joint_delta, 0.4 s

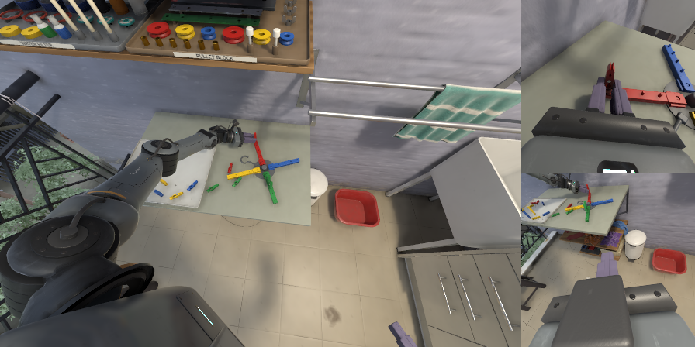R joints -15 113 -56 127 35 27 57, 310 -327 229, 49 76 -43, 84 -55 0, 0. L joints 46 44 -84 32 8 42 -114, 655 458 40, 74 -50 -44, -59 -81 -7, 15. Torso joints 514. Base. Camera 209 40 807, 35 29 -89, 63 -77 0

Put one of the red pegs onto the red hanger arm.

R500502498500502501500500 L490450512410505543493485 B500500500
